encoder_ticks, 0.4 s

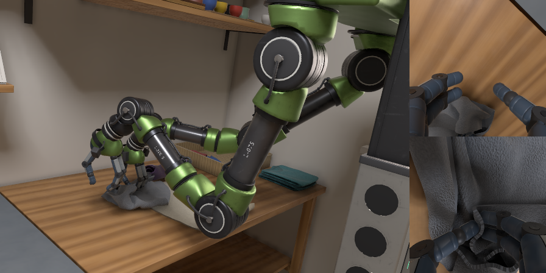R joints -31 42 51 -7 -62 -163, 654 122 30, -14 0 -99, -95 -28 13, 0, tips 0 -7 138, 12 11 142, -12 10 142. L joints 9 10 118 -12 -86 -163, 548 318 127, 7 0 -100, 87 49 6, 39, tips 0 29 146, 12 -27 147, -12 -28 147. Torso joints 588. Base. Camera -284 892 533, 62 -75 -23, -74 -66 13
1695,2530,2631,1971,1347,192,0,0,-7,138,12,11,142,-12,10,142,2151,2157,3395,1907,1071,198,39,0,29,146,12,-27,147,-12,-28,147,588,0,0,2048

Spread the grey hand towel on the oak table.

1694,2524,2641,1971,1343,193,0,0,-7,141,12,8,143,-12,7,143,2151,2157,3395,1907,1071,198,39,0,29,146,12,-28,147,-12,-28,147,588,0,0,2048
